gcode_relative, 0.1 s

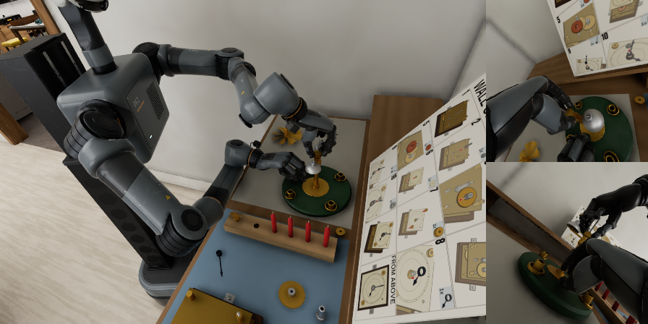R 563 -123 41, 64 -32 -70, 63 -32 71, 11, tips 17 33 123, 25 61 124, 6 61 124, -13 40 67. L 607 -150 162, 0 -1 -100, -97 -26 0, 15, tips 17 -30 124, 25 -61 125, 6 -62 125, -13 -40 64. Base. Camera 475 -691 629, -11 74 -66, 99 2 -14

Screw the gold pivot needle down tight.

T1 G91 G1 X0.0 Y0.0 Z0.0 A0.0 B0.0 C0.0 S25.2
T2 G91 G1 X0.0 Y0.0 Z0.0 A0.0 B0.0 C-8.0 S0.1
T2 M100 (thumb) 1.0 0.0 -0.8
T2 M100 (middle) 0.0 1.2 -1.0
